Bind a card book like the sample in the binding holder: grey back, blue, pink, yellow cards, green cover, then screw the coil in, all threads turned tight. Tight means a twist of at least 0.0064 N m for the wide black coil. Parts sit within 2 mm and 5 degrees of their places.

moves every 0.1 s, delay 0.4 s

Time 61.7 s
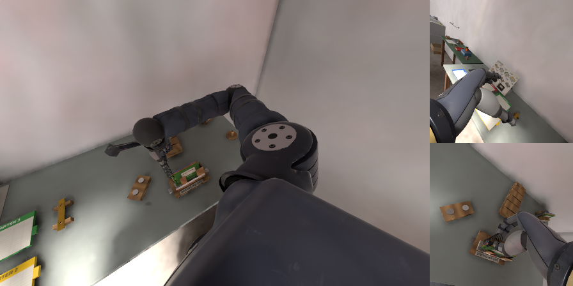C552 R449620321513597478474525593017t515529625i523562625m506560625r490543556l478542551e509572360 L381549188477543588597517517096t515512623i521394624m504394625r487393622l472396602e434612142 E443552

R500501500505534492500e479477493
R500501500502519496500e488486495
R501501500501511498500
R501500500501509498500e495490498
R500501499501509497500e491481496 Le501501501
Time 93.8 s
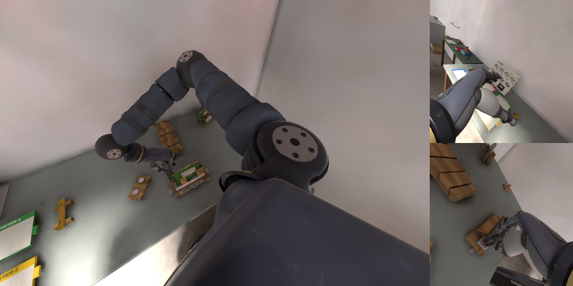C552 R450627319514597479572505569018t515529624i523562625m506562625r490542556l478541551e483545352 L381549188477543588597517517096t515512623i521394624m504394625r487393622l472396602e433612142 E443552

R500500501
R501500502500502500500
R501500501
hold
hold
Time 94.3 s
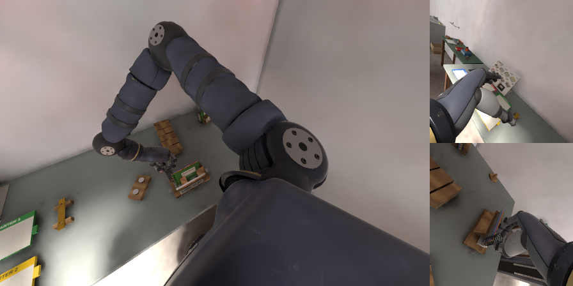C552 R450628320514597479586499551018t515529624i523562625m506562625r490542556l478541551e474529343 L381549188478543588597517517096t515512623i521394624m504394625r487393622l472396602e434612143 E443552

hold
hold
hold
R500500500499499500500t500507499i500498500m500497499
R500500500499498500500t500501500i500499500m500499500
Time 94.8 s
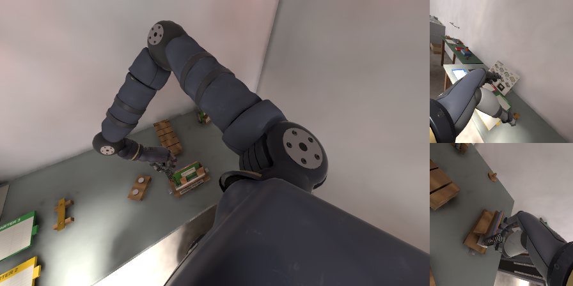C552 R450628320514597479586499551018t515529624i523562625m506562625r490542556l478541551e474529343 L381549188478543588597517517096t515512623i521394624m504394625r487393622l472396602e434612143 E443552

R500500500500496501500t500499500i500501500m500501500
R500500500499491502500t500498500i500502500m500502500
R501500500496473506500t500497500i500504500m500504500e509500507
R501500500493456510500t500495500i500506500m500508500r500499501l500499501e523513521
R501500499492447512500t500496500r500497503l500499504e534523530
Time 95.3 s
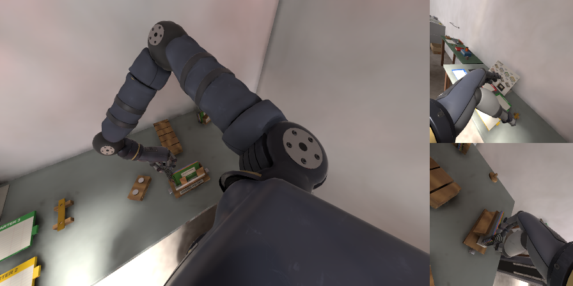C552 R450628319514597478584500554020t515528624i524563625m506563626r490542556l478541551e474529342 L381549188478543588597517516096t515512623i521394624m504394625r487393622l472396602e434612142 E443552

R501499501492446513500t500498500m500504500r500499506l500499503e541524530
R500499501493446513500r500499505l501499506
R500500500493446513500i500501500l501499504
R499500499492445513500r500500502l501499504e555511521
R500500499492445513500r500500502l500500502e569523522
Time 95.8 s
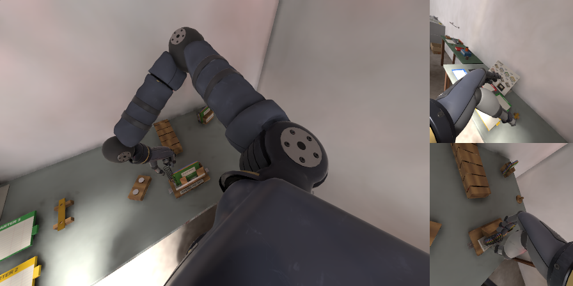C552 R450627319515596478523519596032t515523624i524569625m506571626r490540559l478540554e487536353 L381549188478543588597517516096t515512623i521394624m504394625r487393622l472396602e433612142 E443552

R502500501492446513500r500500502
R502500502492447513500r500500502
R500500501493453511500
R499500501494461509500
R499501500494465508500e518494499
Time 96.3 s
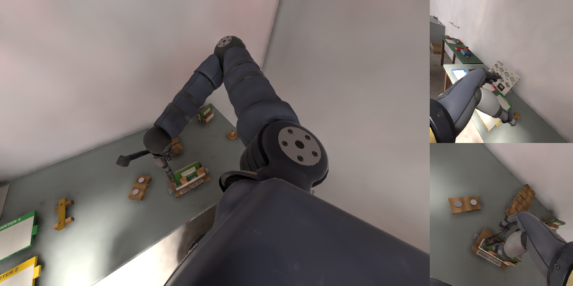C552 R450627319515596478429526565033t515523624i524570625m506571626r490540564l479539559e516542363 L381549188478543588597517516096t515512623i521394624m504394625r487393622l472396602e433612142 E443552

R499501501495468508500
R500500502496472507500
R500500502496474506500e504509500
R500500501496474506500e507520501
R500500500496471507500e505527501
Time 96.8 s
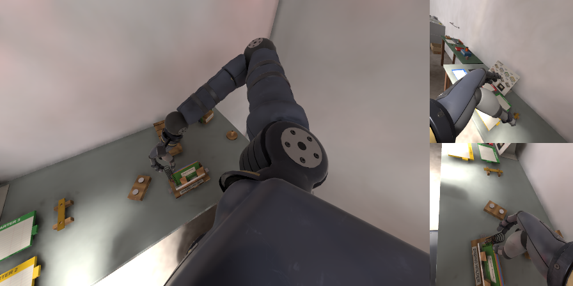C552 R451627319515597478401514497033t515523624i524570625m506571626r490540565l479539559e531541364 L381549188478543588597517516096t515512623i521394624m504394625r487393622l472396602e433612142 E443552

R500500500496468508500e500527501 Le500500499
R501500500495466508500e495529500 Le501500499
R500500500494461509500
R500500500493453511500
R499500499492447512500
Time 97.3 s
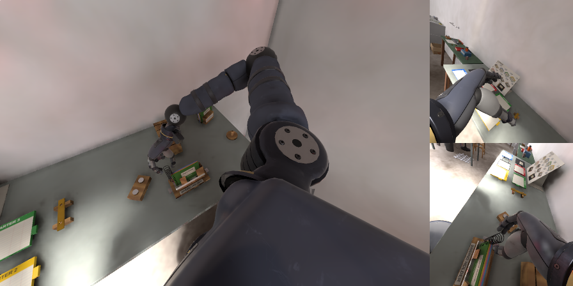C552 R450627320514597479414501448033t515523624i524570625m506571626r490540565l479539559e533550364 L381549188478543588597517516096t515512623i521394624m504394625r487393622l472396602e433611142 E443552

R499500499492445512500
R499500500492445512500e451510493
R500500500493445513500
R500500500495456510500
R500500500498477504500
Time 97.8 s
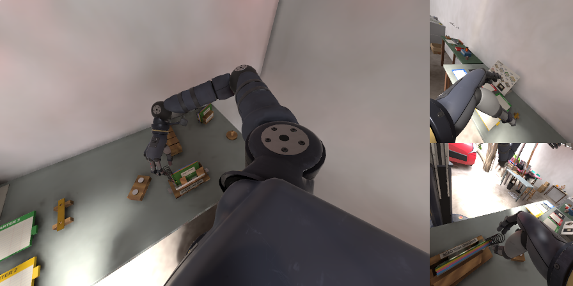C552 R450627319514597478485480403033t515523624i524570625m506571626r490540565l479539559e517562363 L381549188478543588597517517096t515512623i521394624m504394625r487393622l472396602e433612142 E443552

hold
hold
hold
hold
hold
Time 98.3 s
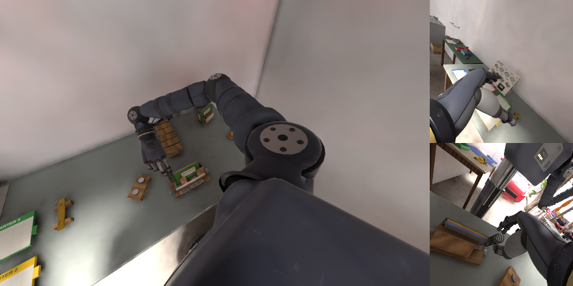C552 R450627320514597478545474414033t515523624i524570625m506571626r490540565l479539559e502564360 L381549188478543588597517517096t515512623i521394624m504394625r487393622l472396602e434612142 E443552

R500500500500501500500t500505500i500496500m500495500
R500500500500502500500i500495500m500494500
R500500500501504499500t500505500i500495500m500494499
R500500500501509498500t500505500i500495500m500494499
R500500500504527494500t500505500i500495500m500494500e521496506
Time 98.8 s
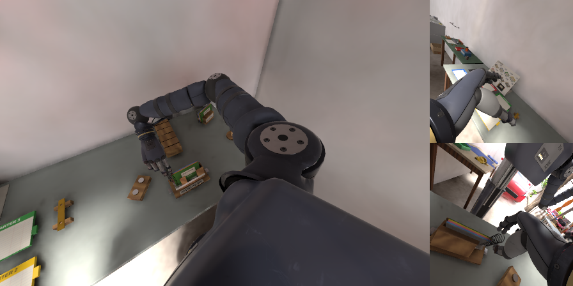C552 R450627320514597478544474414031t515524624i524570625m506570626r490540565l479539559e502564360 L381549188478543588597517516096t515512623i521394624m504394625r487393622l472396602e434612142 E443552

R501501500506545490500t500499500i500494500m500499500
R502501500508553489500t500504499i500498499m500499499e548490509
R502501500508555488500t501510497i499498499m500497498r500501498l500500498
R501501500508555488500t502515496i499497498m500495498r500500497l501500497e548483504
R500501500507554489500t502513496i499495498r500500497
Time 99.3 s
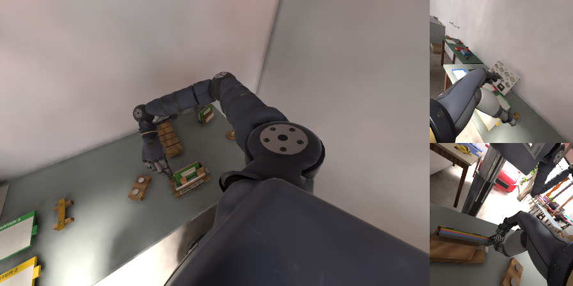C552 R450628320515597479507478403020t515528625i524563626m506563626r490540565l479539559e512563362 L381549188478543588597517516096t515512623i521394624m504394625r487393622l472396602e434612142 E443552

R500500499506546491500t501511497r500500497l501501498e530480500
R500500499505537492500r500500497l500500498
R500500500505532493500r500500497l500500498
R500500500504531493500
R501500499504531493500r500501497l500501498
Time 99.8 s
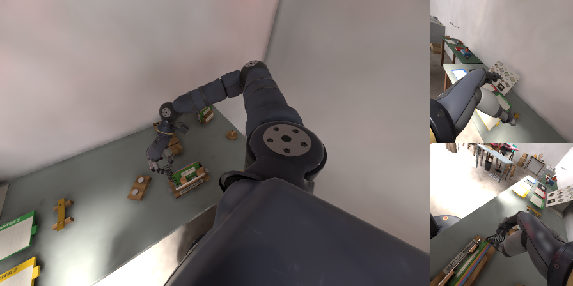C552 R450628320514597479422498438018t515530624i524563625m507563625r490540562l479540556e533555364 L381549188478543588597517516096t515512623i521394624m504394625r487393622l472396602e433612142 E443552

R500500499504531493500e502502500 Le500499500
R500500499505531493500
R500500500505535492500r499501498l500501498
R499500500506539492500
R499500500506542491500
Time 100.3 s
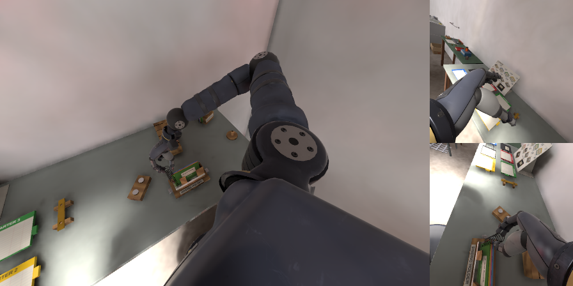C552 R451628319515596478401513490018t515530624i524563625m507563625r490541558l479541553e536551364 L381549188478543588597517516096t515512623i521394624m504394625r487393622l472396602e434612142 E443552

R499501500507548489500r500502499e454503501
R499501500508553488500
R498501500509555487500
R499501500508555487500e441508489
R500501500508555487500
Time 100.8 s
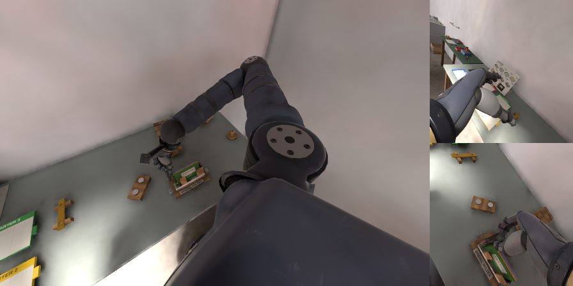C552 R451628319514596478424525560018t515530624i524563625m507563625r490542556l478542551e524554364 L381549188477543588597517517096t515512623i521394624m504394625r487393622l472396602e433612142 E443552

R500500499508555486500e450498484
R500501499507555486500e454483483
R500500500507550488500e461473484
R500500500505535491500e476478487
R500499500503521495500
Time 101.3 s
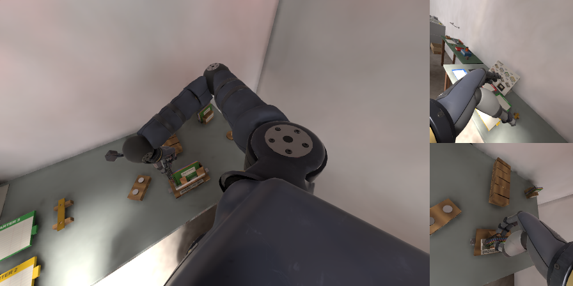C552 R450629319513597478516520597018t515530624i524563625m507563625r490543556l478542551e496556358 L381549188477543588597517517096t515512623i521394624m504394625r487393622l472396602e433611142 E443552

R500499500502514497500t500509498e492497495
R501501499501512497500t499506498i499496499m499496498e492492495
R500501497500511496500e479466484
R500500499501512497500e473448475
R499499502503513498500m500497499r500500501e479457477
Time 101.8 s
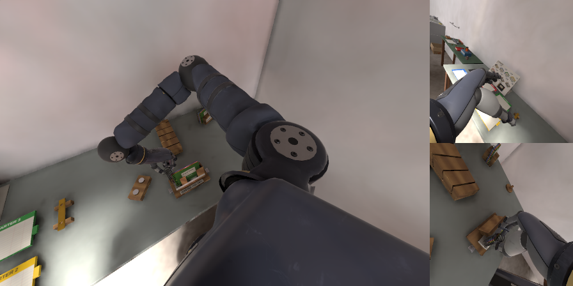C552 R450629319514597479569506572018t515530624i524563625m507563625r490543556l478542551e484549353 L381549188478543588597517517096t515512623i521394624m504394625r487393622l472396602e434612142 E443552

R500499501502513497500e485475482
R501500501501510498500e489485486
hold
R500500501500501500500
hold
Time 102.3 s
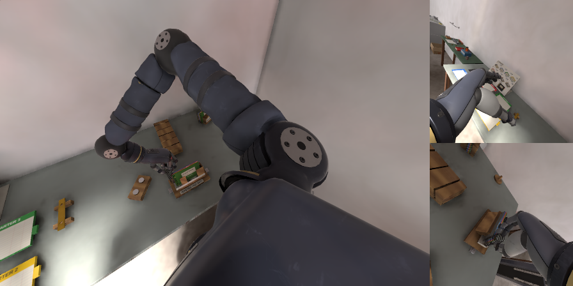C552 R451629319514597479583500555018t514529624i524563625m506563625r490543556l478542551e474531344 L381549188478543588597517517096t515512623i521394624m504394625r487393622l472396602e434612143 E443552

hold
hold
hold
R500500500500499500500t500504499i500498499m500498499
R500499500500498500500t500501500i500499500m500499500
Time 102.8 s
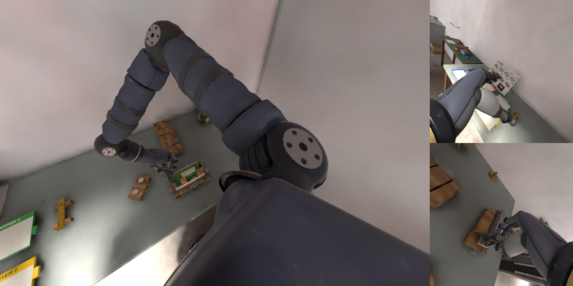C552 R450629319514597478586499551018t514529624i524563625m506563625r490543557l478542551e473529341 L381549188478543588597517516096t515512623i521394624m504394625r487393622l472396602e433612142 E443552

R500499499499496501500t500499500i500501500m500501500
R500500499498491502500t500497500i500503500m500503500
R501500500496474506500t500496500i500504500m500504500e512506512
R501500500494456510500t500496500i500504500m500504500e526519526
R501500500492447512500i500504500m500504500r500499502l500499502e535524531
R500500501492446513500r500497504l500499503e538520528
R500500501493446513500r500497504l501497504e543517526
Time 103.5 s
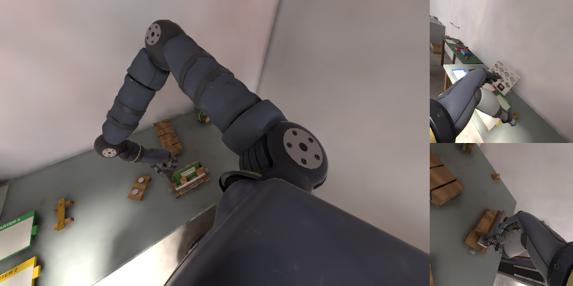C552 R450629319514597478579502561023t514527624i524565625m506565625r490543557l478542551e475529343 L381549188478543588597517516096t515512623i521394624m504394625r487393622l472396602e434612142 E443552

R500500500493446513500t501499500r500497504l501499505
R500500499492445513500m500501500r500498503e556511521
R500499499492445513500r500500502l500500503e565516519
R501500500492445513500r500500502e569518514
R501500502492447513500l500500502
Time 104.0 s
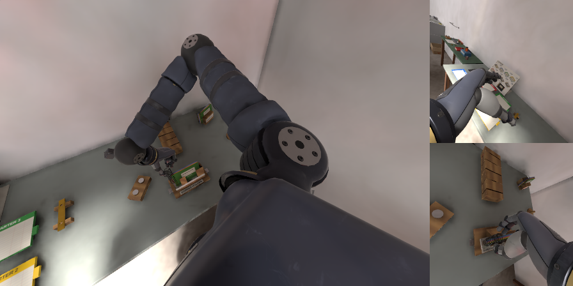C552 R450630319515596478493523597031t514524624i524570625m506570625r490540561l478539555e496539358 L381549188478543588597517516096t515512623i521394624m504394625r487393622l472396602e434612142 E443552

R501500502493453511500r500501502
R500501501494460509500
R499501500494464508500
R499500500494468508500r500501501
R500499501495472507500
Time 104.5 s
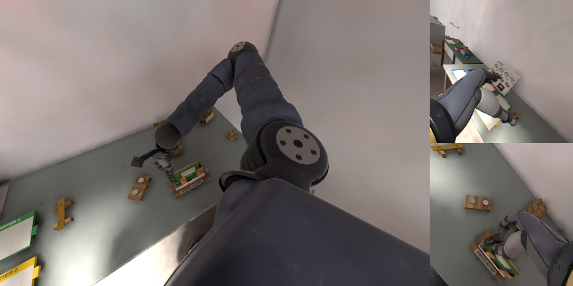C552 R450629319515597479412523542032t515523624i524570625m506571625r490539564l478539559e526545364 L381549188478543588597517516096t515512623i521394624m504394625r487393622l472396602e433612142 E443552

R500500502496474507500e504505500
R500500501497474507500e504516500
R500501500496471507500e504525501
R500500500496468507500e500528500 Le499500498
R500500500495467507500e496527500
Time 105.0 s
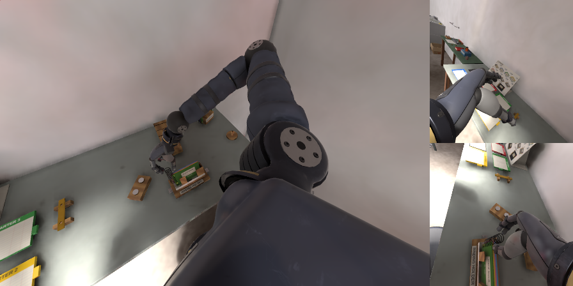C552 R451629319515596478402511482032t515523624i524570625m506571625r490540566l478539560e532544364 L381549188478543588597517516096t515512623i521394624m504394625r487393622l472396602e434612142 E443552

R500500500494462509500e487529499
R500500500493453511500
R500500500492447512500
R499500499492445513500
R499500499492444513500
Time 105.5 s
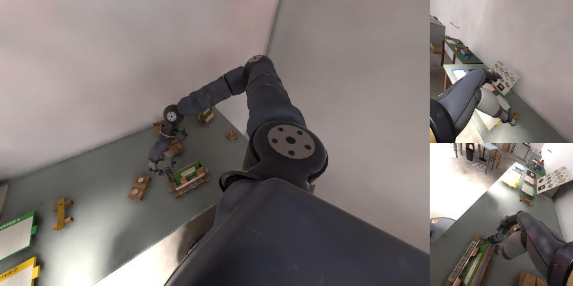C552 R451629319515597479426496433032t515523624i524570625m506571625r490540566l478539560e530557364 L381549188478543588597517516096t515512623i521394624m504394625r487393622l472396602e433611142 E443552

R499500500493444512500
R499500500495457509500e461502491
R500500500498478505500
hold
R501500501
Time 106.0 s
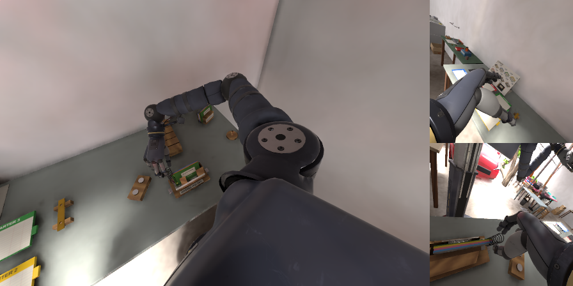C552 R451629319513596477516475404032t515523624i524570625m506571625r490540566l478539560e508567360 L381549188478543588597517517096t515512623i521394624m504394625r487393622l472396602e434612142 E443552

hold
hold
hold
hold
hold
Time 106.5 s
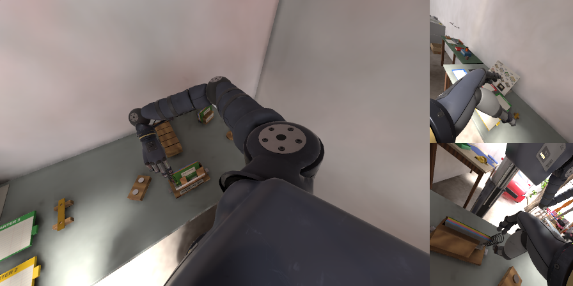C552 R450629319514597478545474414032t515523624i524570625m506571625r490540566l478539560e502567359 L381549188478543588597517516096t515512623i521394624m504394625r487393622l472396602e433612142 E443552

R501499500500501499500t500504500i500496500m500496500
R500499501500502499500
R500499501501504499500t500504500i500496500m500496500
R500500500502509498500t500503500i500496500m500495500
R501500500504526494500t500503500i500496500
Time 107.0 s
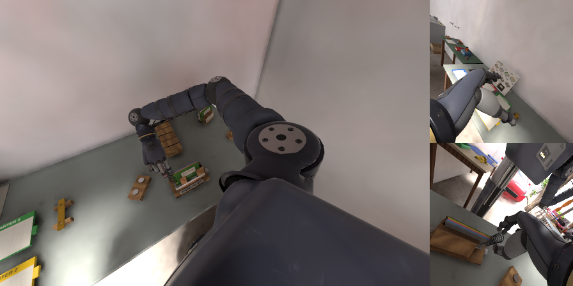C552 R450629319514597478544474414032t515523624i524570625m506570625r490540566l478539560e503567359 L381549188478543588597517516096t515512623i521394624m504394625r487393622l472396602e434612142 E443552

R501501500506544491500t500503500i500496500m500495500
R502501501507554489500t500499500i499500500m500495500e549490509
R502501500508556488500t500501500i499499500m501500500
R501501500508555488500t500506499i499497499m500499499r500500499l501500499
R501501500507554488500t501510498i500495499m500496498r500500497l501500497e539482501
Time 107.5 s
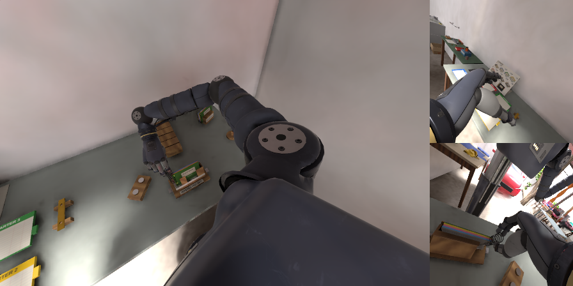C552 R451629319515597479517477404020t515528624i524564625m506563625r490540566l478539560e512566362 L381549188478543588597517516096t515512623i521394624m504394625r487393622l472396602e434612142 E443552

R501500500506546490500t501511497i499494498m500494497
R501500499505538492500t501511497i499493498m500493497r500500497l501500497
R501500499505533493500r500500497l500500498e513486500
R501500500505532493500r500500497l500500498
R500500499504532493500r500500497l500500498
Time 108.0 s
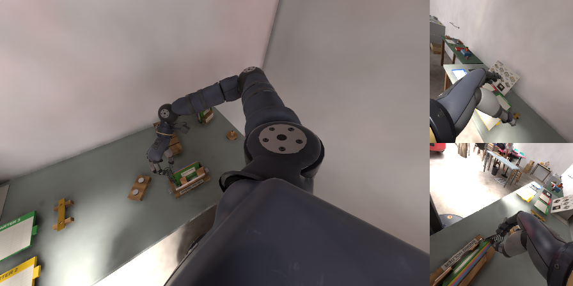C552 R451630319515597479426496433018t515530624i524563625m506563625r490540564l479539558e533558364 L381549188478543588597517516096t515512623i521394624m504394625r487393622l472396602e434612142 E443552

R500501499504532493500e502506499
R500501500505532493500m500494498r500501497l500501498
R500501501506536492500
R500500501506539491500
R500501500506544490500r499501498l500501498
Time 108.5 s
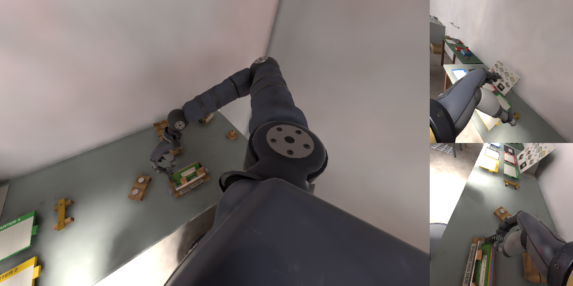C552 R451630319515596478402512487017t515530624i524562625m506562625r491540560l479539554e537555363 L381549188478543588597517516096t515512623i521394624m504394625r487393622l472396602e434612142 E443552

R499501500507549489500e453509500
R499501500508553488500
R499501500508555488500r500502499l500501499e439509492
R500501499508556487500
R500500499508555487500e446504486
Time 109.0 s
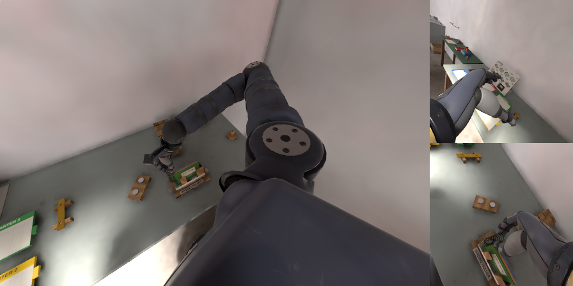C552 R451630319514596478420525555017t515530624i524562625m507562625r490542557l478541552e524559364 L381549188478543588597517517096t515512623i521394624m504394625r487393622l472396602e433612142 E443552

R500501499508555486500e448488485
R500501500508555486500e451472484
R500500500507548488500e461470485
R500500500505534492500e477479490
R500500499503522495500e483479491 Le499500501
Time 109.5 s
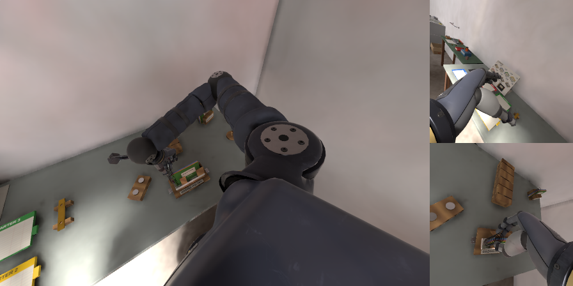C552 R451630319513597478509521597017t515530624i524562625m507562625r490543556l478542551e496561358 L381549188478543588597517517096t515512623i521394624m504394625r487393622l472396602e434612142 E443552

R501500498501517496500e476459484
R501500500501517496500e469440473
R499500501503517496500e472449471
R499500501503516496500e479469475
R500500501501510498500
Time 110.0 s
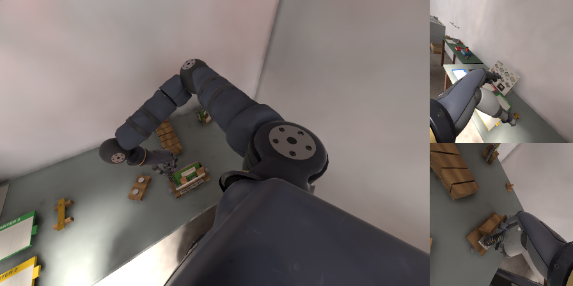C552 R451631318514597479570505571017t515530624i524562625m507562625r490543556l478542551e481545351 L381549188478543588597517517096t515512623i521394624m504394625r487393622l472396602e433612142 E443552

R501500502500504499500e497493495
Rt502511497m499495498e499499499
hold
hold
hold
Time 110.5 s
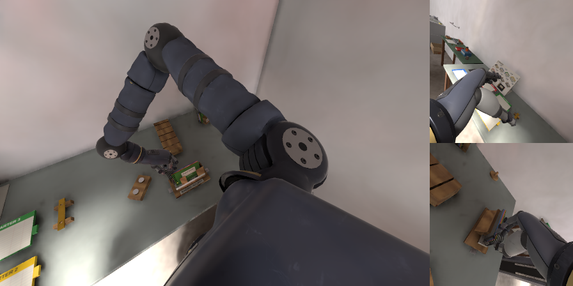C552 R451631319514597478586499551017t515530624i524562625m507562625r490543556l478542551e472529341 L381549188478543588597517517096t515512623i521394624m504394625r487393622l472396602e434612143 E443552

hold
hold
R500500500500499501500t501508498i499495499m500497499
R500499500500498501500t500503500i500498500m500499500
R500499500499496501500t500499500i500501500m500501500
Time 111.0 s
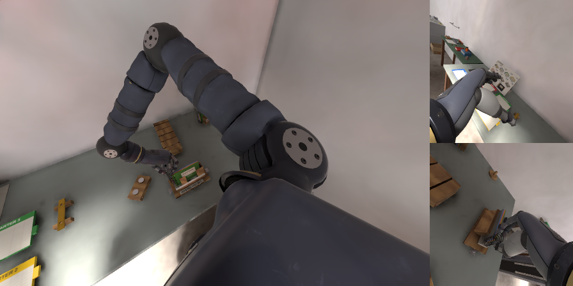C552 R451631319514597478586499551017t516530624i524562625m506562625r490543556l478542551e472529341 L381549188478543588597517517096t515512623i521394624m504394625r487393622l472396602e434612143 E443552

R500500500498491502500t500498500i500502500m500502500
R501500500496473505500t500497500i500503500m500503500e511505511
R501500500494455510500t500496500i500504500m500504500e525518525
R501501499492447512500i500505500m500506500r500498504l500498503e536528533
R501500500492446513500i500504500l500499503e544530533
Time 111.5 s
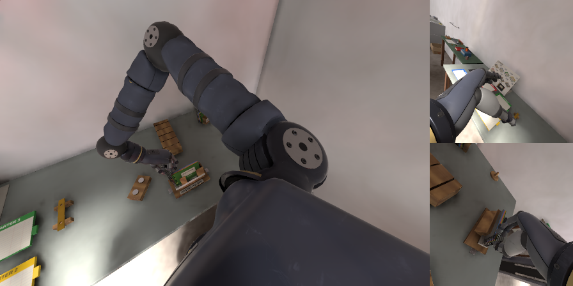C552 R451631319514597478583501555020t515528624i524563626m506563625r490543556l478542551e473529341 L381549188478543588597517516096t515512623i521394624m504394625r487393622l472396602e433612142 E443552

R500500501493446513500t500499500r500498507l501498506
R500500501493446513500r500500504l501499503e545505521
R499499499492446513500i500501500r500500502l501498503e555509521
R500500499492446513500r500500502l501499503e566519520
R502501501492445513500
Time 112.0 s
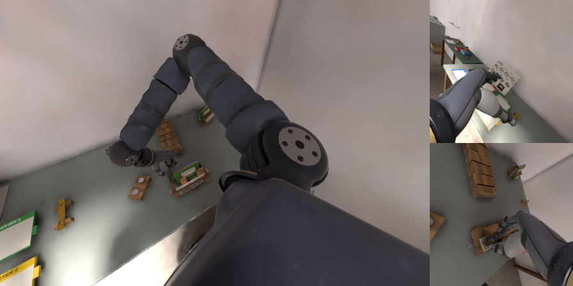C552 R451630319515596478513520597030t515524624i524569626m506570625r490541559l478541553e490539355 L381549188478543588597517516096t515512623i521394624m504394625r487393622l472396602e433612142 E443552

R502500502492446513500r500500502
R501500501493453511500r500500502l500500501
R500500500494460509500
R499501500494464508500r500499501e515490499
R499500501495469508500
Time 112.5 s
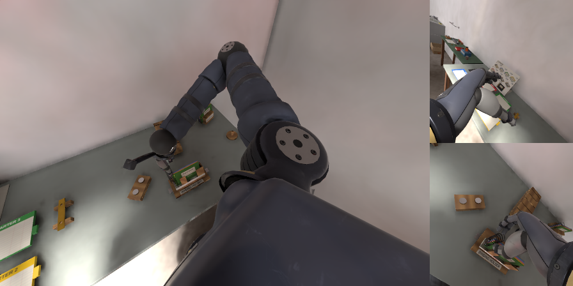C552 R451631318515597478422525557032t515524624i524570626m506570625r490541564l479539559e522545364 L381549188478543588597517516096t515512623i521394624m504394625r487393622l472396602e433612142 E443552

R499500502496474507500
R500500501496476506500e502501500
R500500501497476506500e507514501
R500500500497474506500e508526501
R500500500496471506500e505529501 Le499499499
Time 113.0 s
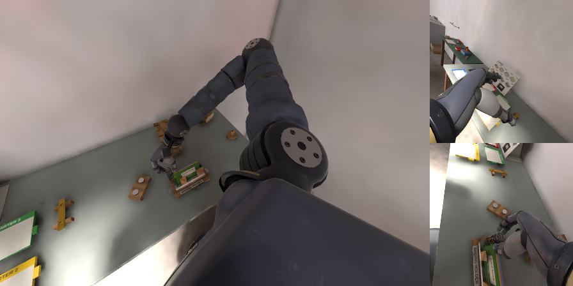C552 R451631319514597478401513492032t515524624i524570626m506570625r490540566l479539559e530541364 L381549188478543588597517516096t515512623i521394624m504394625r487393622l472396602e434612143 E443552

R501500500495468507500e500530500 Le499499499
R500500500495466508500e493531499
R500500499494458509500
R500500499493450511500
R499500500492446513500
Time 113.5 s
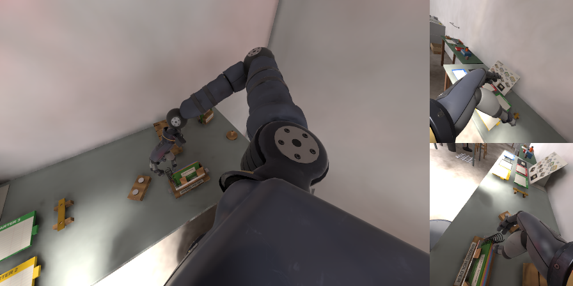C552 R451631319514597479415501447032t515524624i524570626m506570625r490540566l479539559e532552364 L381549188478543588597517516096t515512623i521394624m504394625r487393622l472396602e433612142 E443552

R499500500492445513500
R499500500492445512500
R500500500493448511500
R500500500496467507500e471501493
R500500500499487502500
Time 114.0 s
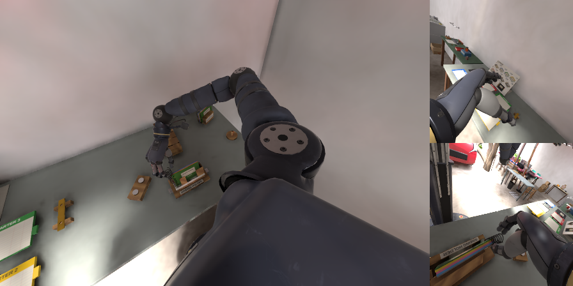C552 R451631319514597478485481403032t515524624i524570626m506570625r490540566l479539559e515564362 L381549188478543588597517517096t515512623i521394624m504394625r487393622l472396602e433612142 E443552

hold
hold
hold
hold
R500500500
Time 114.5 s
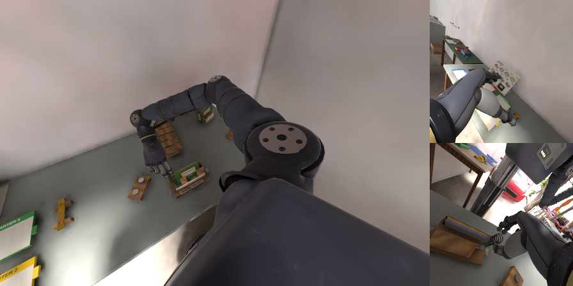C552 R451630319514596478544474414032t515524624i524570626m506570625r490540566l479539559e502566359 L381549188478543588597517517096t515512623i521394624m504394625r487393622l472396602e433612142 E443552

hold
Rt500504500i500495500m500496500
R500500500500501500500t500505500i500494500m500495500
R500500500501502500500t500505500i500494500m500495500
R500500500501504499500t500504500i500494500m500495500
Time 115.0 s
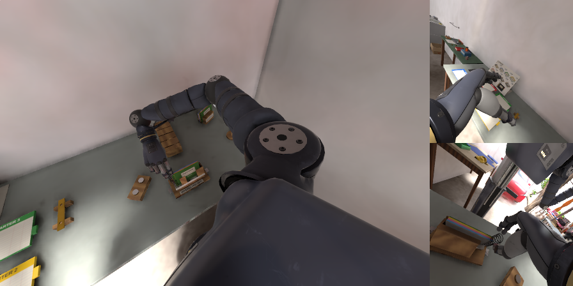C552 R451630319514597478544474414032t515524624i524570626m506570625r490540566l479539559e502566359 L381549188478543588597517516096t515512623i521394624m504394625r487393622l472396602e433612142 E443552

R500500500501509498500t500504500i500494500m500495500
R500501500504526494500t500499500i500498500m500495500
R501501501507544490500t500504499i499498499m500499499e539494509
R501501501508553489500t500509497i499496498m500498498r500500498l500501498
R501501501508555489500t501514496i499494498m500496498r500500497l501500497
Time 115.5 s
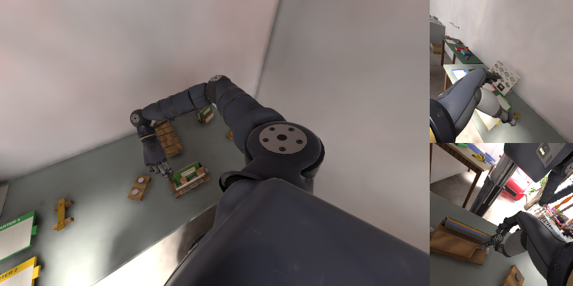C552 R451630319514597478538474411020t515528625i524562626m506563626r490540566l479539559e504566360 L381549188478543588597517516096t515512623i521394624m504394625r487393622l472396602e433612142 E443552

R501501500507556488500r500500497l501500497e547484504
R501500499507554488500t501511497m500495498r500500497l501501497
R500500499507546491500r500500497l500500497e529478501
R500500500506537493500r500500497l500500498
R500500500504531493500r500500497l500500498
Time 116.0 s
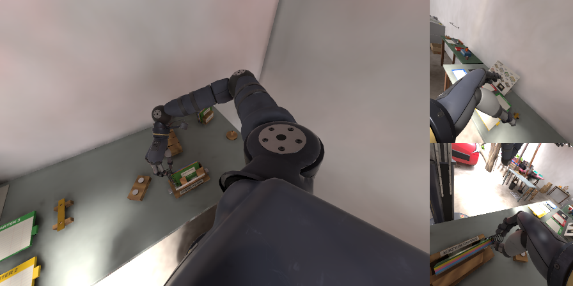C552 R451631319515597479448489415018t515530624i524562626m506563625r490540563l479539557e526561363 L381549188478543588597517516096t515512623i521394624m504394625r487393622l472396602e433612142 E443552

R500500499504530493500
R500500499504530494500r500501498l500501498e506497499
R501500499504530494500
R501500500504530493500
R500500500505533492500i498493498r499501499l500501499
